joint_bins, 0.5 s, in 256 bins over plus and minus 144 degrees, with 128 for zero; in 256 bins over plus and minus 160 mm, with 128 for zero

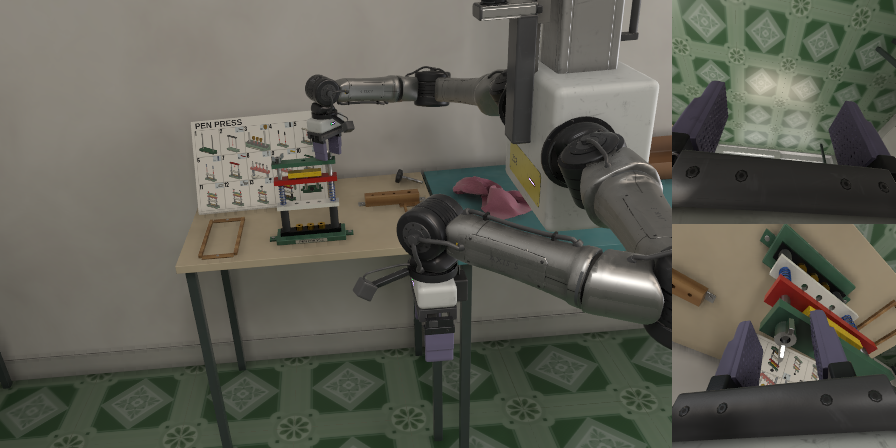R joints 59 69 -52 98 -99 100 68, 487 -469 1015, -1 0 -100, 68 73 -1, 46. L joints 66 90 -62 130 92 -93 41, 340 419 1049, 0 0 -100, 0 -100 0, 94. Torso joints 344. Base. Camera 457 1200 1628, 1 -89 -45, -100 2 -8

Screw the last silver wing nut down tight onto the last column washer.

129 128 127 128 128 127 71 124 128 128 128 128 128 128 128 255 128 128 128 128
